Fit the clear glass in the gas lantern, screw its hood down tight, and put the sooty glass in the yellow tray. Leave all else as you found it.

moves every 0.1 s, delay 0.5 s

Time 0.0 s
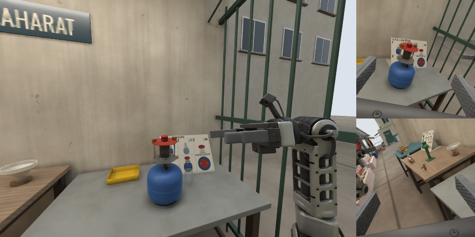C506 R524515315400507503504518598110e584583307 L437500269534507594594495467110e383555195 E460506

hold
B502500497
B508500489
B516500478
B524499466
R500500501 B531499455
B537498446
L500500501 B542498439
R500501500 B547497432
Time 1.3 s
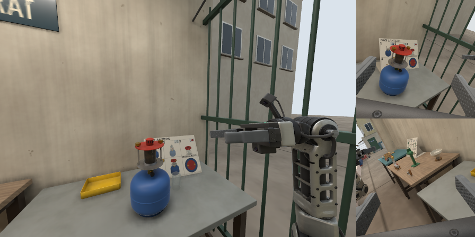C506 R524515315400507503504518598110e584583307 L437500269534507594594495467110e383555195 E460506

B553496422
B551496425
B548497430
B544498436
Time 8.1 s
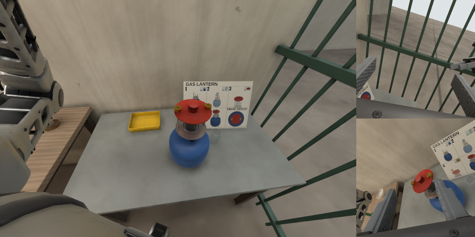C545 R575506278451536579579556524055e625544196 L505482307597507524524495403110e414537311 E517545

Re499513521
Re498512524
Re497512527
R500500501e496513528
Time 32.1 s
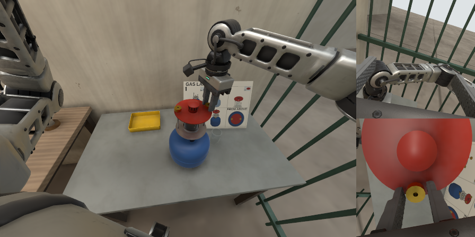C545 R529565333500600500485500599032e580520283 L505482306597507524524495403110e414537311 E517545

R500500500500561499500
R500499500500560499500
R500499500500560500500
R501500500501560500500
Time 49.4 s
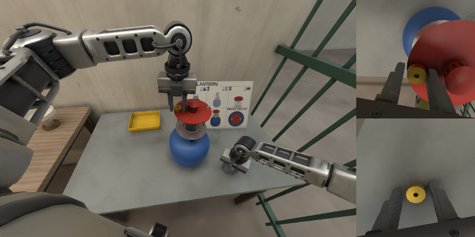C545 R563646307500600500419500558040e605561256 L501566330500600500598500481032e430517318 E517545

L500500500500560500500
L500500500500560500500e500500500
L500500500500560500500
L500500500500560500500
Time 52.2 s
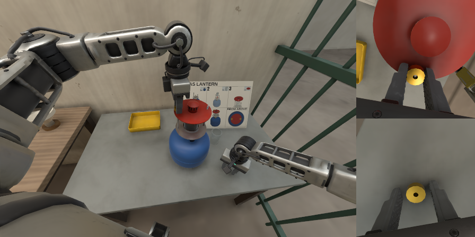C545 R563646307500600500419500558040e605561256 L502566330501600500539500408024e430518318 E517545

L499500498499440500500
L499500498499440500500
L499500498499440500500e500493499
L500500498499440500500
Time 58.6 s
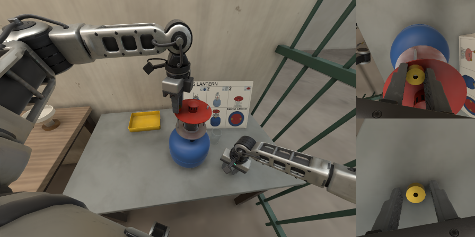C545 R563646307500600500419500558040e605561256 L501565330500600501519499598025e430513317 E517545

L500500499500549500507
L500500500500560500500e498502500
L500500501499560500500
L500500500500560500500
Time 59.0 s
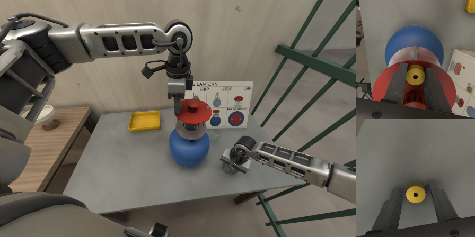C545 R563646307500600500419500558040e605561256 L501565330500600500508500600025e430513317 E517545

L500500500500560500500
L500500500500561500500
L500500500500561500500
L500500500500560500500
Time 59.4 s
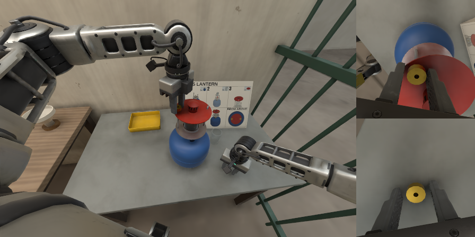C545 R564646307500600500419500558040e605561256 L501565330500600500577500564032e430514318 E517545

L500500500500560500500e500500500
L500500500500560500500
L500500500500560500500
L500500500500560500500
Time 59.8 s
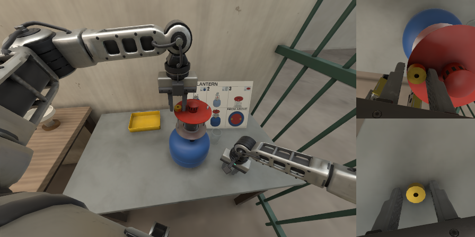C545 R563646307500600500419500558040e605561256 L501565330500600500598500480032e430517318 E517545

L500500500500560500500
L500500500500561500500
L500500500500561500500
L500500500500560500500
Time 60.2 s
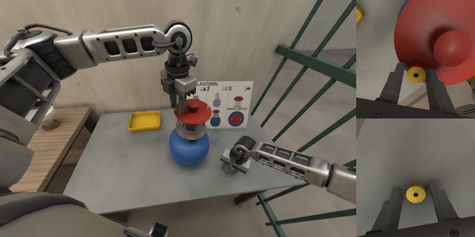C545 R563646307500600500419500558040e605561256 L501566330500600500546500411032e430518318 E517545

L500500500500560500500e500500500
L500500500500560500500
L500500500500560500500
L500500500500560500500
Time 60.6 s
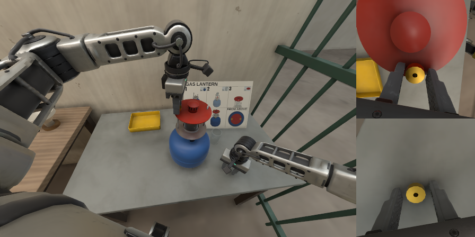C545 R563646307500600500419500558040e605561256 L501565330500600500460500409032e430520318 E517545

L500500500500560500500
L500500500500561500500
L500500500500553500486
L500500500500511500500
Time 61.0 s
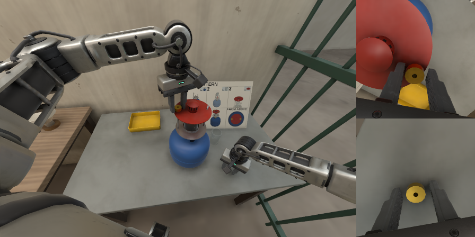C545 R563646307500600500419500558040e605561256 L501566330500600500407500463032e430520318 E517545

L500500500500466501500e501496500
L500500501500443501500
L500500501500439500500
L499500501500439500500
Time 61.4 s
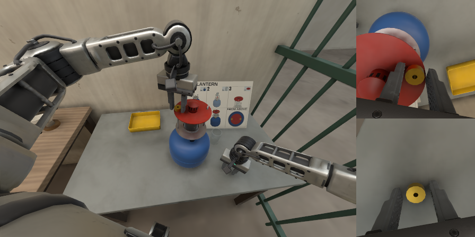C545 R563646307500600500419500558040e605561256 L501566330500600500413500549032e430522318 E517545

L499500500500440500492
L499500500500440500500e498494499
L499500500500440500500
L499500500500439500500
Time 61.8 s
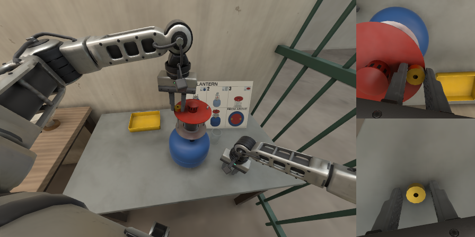C545 R563646307500600500419500558040e605561256 L501565330500600500400500504024e431521319 E517545

L498500500500439500500
L498500500500440500500
L498500499500440500500
L498500499500440500500
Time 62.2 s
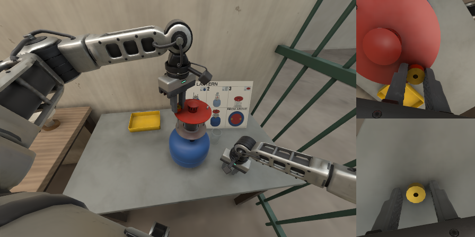C545 R563646307500600500419500558040e605561256 L501565330500600500434500425024e431520318 E517545

L498500499500440500500e499494499
L498500499500439500500
L498500499500439500500
L499500499500440500500
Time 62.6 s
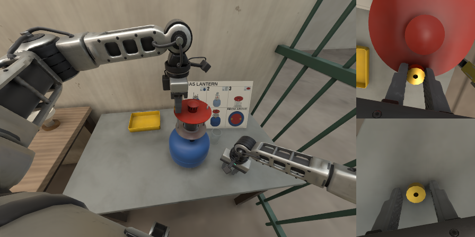C545 R563646307500600500419500558040e604561256 L501565330500600500518500402024e430519318 E517545

L499500499499440500500
L499500499499440500500
L499500499500440500500e500493499
L499500499500440500500
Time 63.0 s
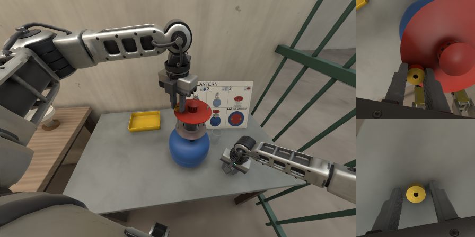C545 R563646307500600500419500558040e605561256 L501565330501600500593500463024e430516318 E517545

L499500499499439500500
L500499499499439500500
L500497499500444500500
L500497499500465500500
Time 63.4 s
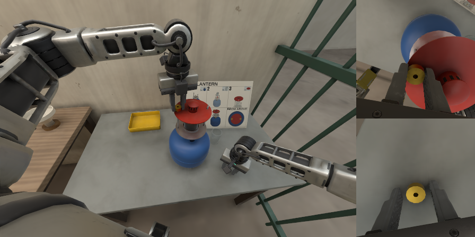C545 R563646307500600500419500558040e605561256 L501565330500600500592500538023e430516318 E517545

L500499500500487500500
hold
hold
R500489500 L500489500
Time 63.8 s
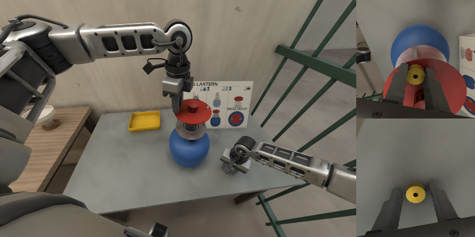C545 R563646307500600500419500558040e605561256 L501565330500600500519500598023e430513317 E517545

R500475500501500500503 L499479499
R498459502502503501500 L494475495500503500500
R495449502502508502506 L485479491500506500500
R489441505505517506500 L471494484500512500500
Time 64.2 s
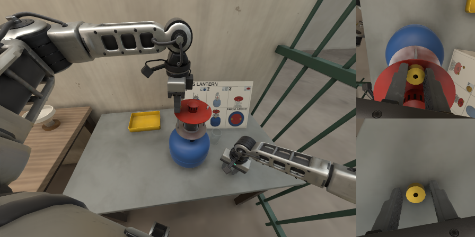C545 R563646307500600500419500558040e605561256 L501565330500600500507500600023e430513317 E517545

R484438507508525509506 L460512477500517500500
R482437507508529511500 L455525473499519500500
R481438508507529513507 L456531474499520501500e455515478
R481438509506529514500 L463540478500520501500
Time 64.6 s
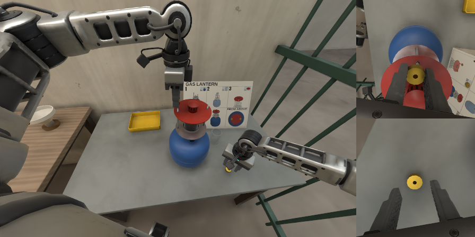C545 R563633308499600502420498560049e608557255 L499557328500600500511500599023e429510317 E517545

R480438509505530516500 L471548482500519500500
R476439509504530518500 L479554487499517500500
R473441511504531520500 L485557492500515500500
R470448512503532522500e496491510 L491559495500514500500
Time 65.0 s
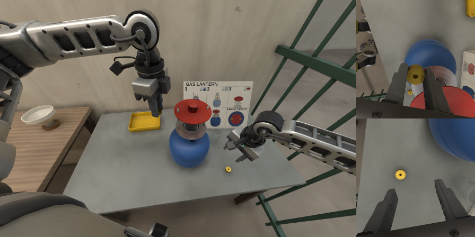C545 R555603311487598517453479586062e615547252 L480564317500600500538500592023e409515308 E517545

R468455512502532524500 L495560497500513500500
R467463512501530526500 L499561499500512500500e507520505
R468471512500529528500 L500561500501511500500e511520507
R469477512498526528500 L500560501501511500500
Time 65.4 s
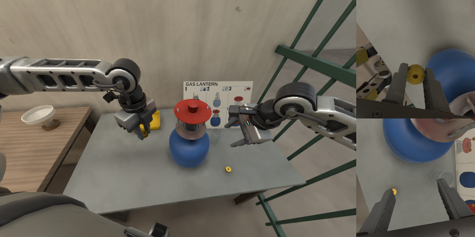C545 R547580314475592531495467594062e616543252 L471584312500600500559500581023e400522303 E517545

R470481511498523526500 L500558500500511500500
R476487509498517520500 L500552500500510500500
R484493506499511514500 L500544500501508500500
R493497503500505507500 L500534500501505500500e510514503
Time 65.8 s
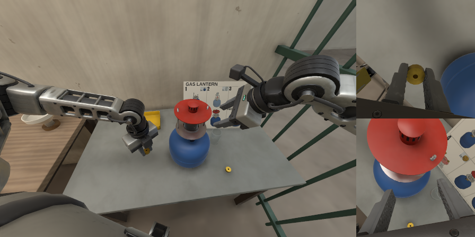C545 R532561320461577550554476580062e612542258 L469613311500600500574500567023e401534304 E517545

L500525501e509510503
R500500500500500500500 L500520501e507508502
L500517500
L500510499
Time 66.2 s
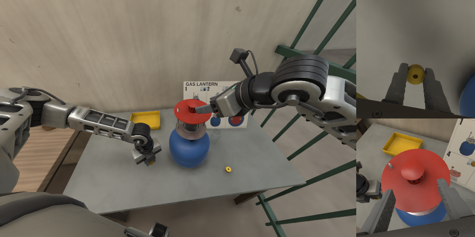C545 R522554324453565559577498563062e607547262 L469636311499600500583500555023e407545305 E517545

L500503500500500500517
hold
hold
hold
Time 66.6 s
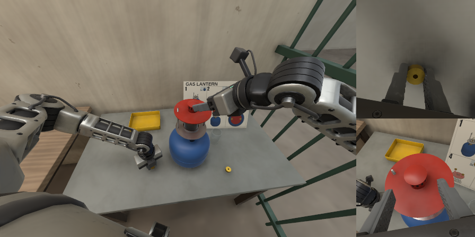C545 R521554324452564560578500562062e607548262 L469646311500600500584500554023e411549306 E517545

hold
hold
R496506506
R491512512
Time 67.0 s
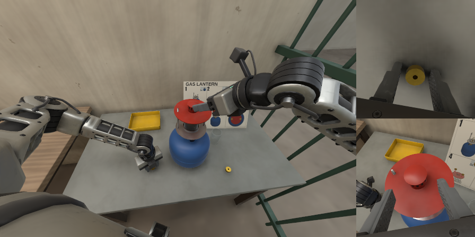C545 R521554324453564560578500562062e607548262 L469647311500600500584500554040e411549306 E517545

R487516515
R486517517
R488515515
R491512512500501501500
R495506506
R499502502500500500500
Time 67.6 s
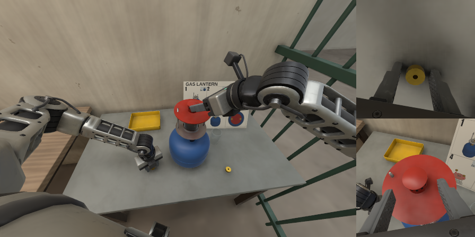C545 R518558327453565560578500562062e605549264 L469647311500600500584500554040e411549306 E517545

hold
R500500500500500500493
hold
R500500499500500500493
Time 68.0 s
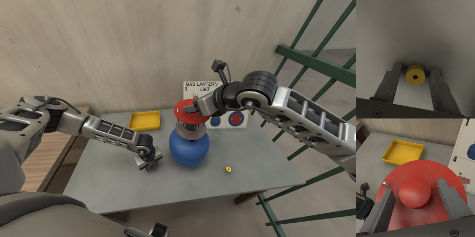C545 R514564333452564560579500562062e599553267 L469647311500600500584500554040e411549306 E517545

hold
R500500500500500500493
hold
R500500500500500500493
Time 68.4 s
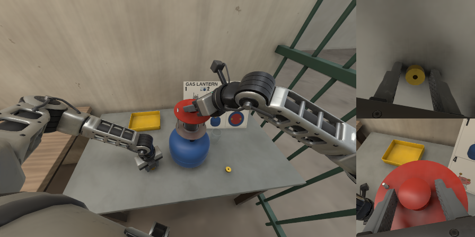C545 R514564333452564560578500562055e599553267 L469647311500600500584500554040e411549306 E517545

hold
R500500500500500500493
hold
hold
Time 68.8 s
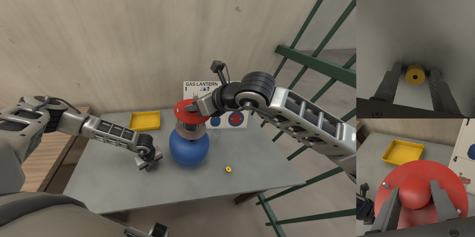C545 R514564333452564560578500562041e599553267 L469647311500600500584500554040e411549306 E517545

R500493500 L500490500
R500486500 L500479500
R500481500 L502468499
R501480500 L504461498501501500506
R505477501 L508455497505503500500e493480501
R513476500500502500500 L513451495509505501508e501481505
R531483500500505500500 L518448493513507503500e510484510
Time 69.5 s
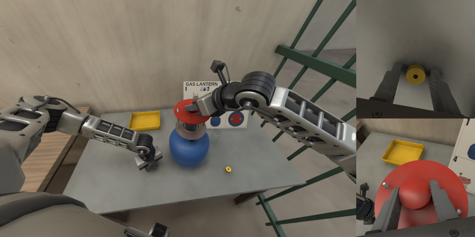C545 R514563333452565560578500562041e599552267 L469645311500600500584500554040e410548306 E517545

R548493500500508500500 L521446491514507504507e518487514
R559498500500510500500 L523446491514507504500e525485518
R563500500499510500500 L523446491514508504505e534482520
R564501500499510499500 L524445493515508504500e542478521
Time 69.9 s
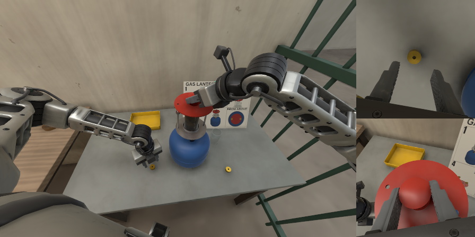C545 R515554333452565560578500562041e599548269 L471629310500600504585498552046e406541306 E517545

R564503500500511499500 L526446496516508505500e551474521
R563509500500512500500 L531449503516508506500e559470516
R561517501501513500500 L536452510517508507500e563453509
R555530500501511500500 L541458519517508508500e562442499
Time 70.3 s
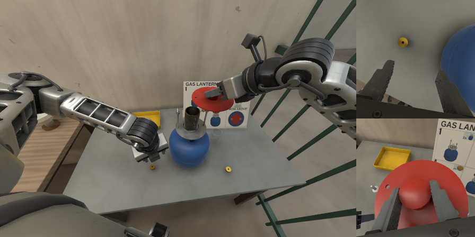C545 R533550333459564565585500553041e609545261 L479606307497597523590493542061e413534311 E517545

R547541499501508500500 L543466525517507508500e556443490
R534550500500505500500 L541475529515506507500e546462487
R523556500 L537483529513506506500e535481490
R513560500 L527490524509504505500
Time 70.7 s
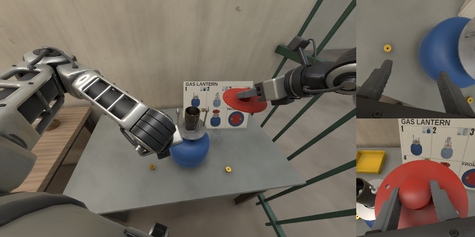C545 R564552333472565571593500537041e622545240 L492580306495587548596491527066e440518320 E517545

R506562499 L518495517506503503500
R501563499 L509498509
R500562500 L503500502501501500500
R500562500e490521501
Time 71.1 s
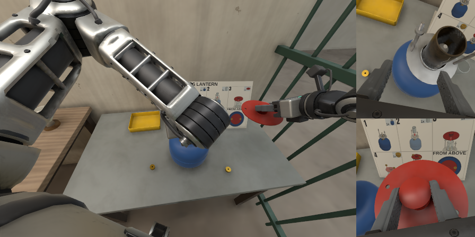C545 R580568333479564574596500527041e624548230 L507568315491574567598496517066e456502317 E517545

R500561499
R500557499
R499552499
R500539500
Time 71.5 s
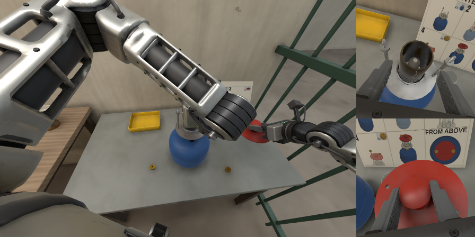C545 R584598333479565574596500527041e621558225 L516565323491567574599500512066e464500315 E517545

R500526500
R500512500
hold
hold
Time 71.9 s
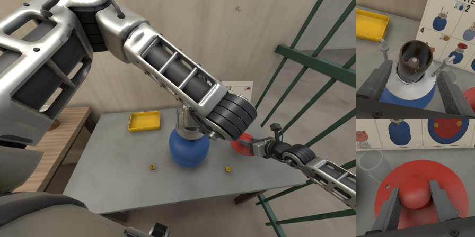C545 R584623333479564574596500527041e615567227 L516565322491567574599500512066e464500315 E517545

hold
R500506500500500500505 L498506508
R500513500 L497513515501501500500
R500514500 L497517519
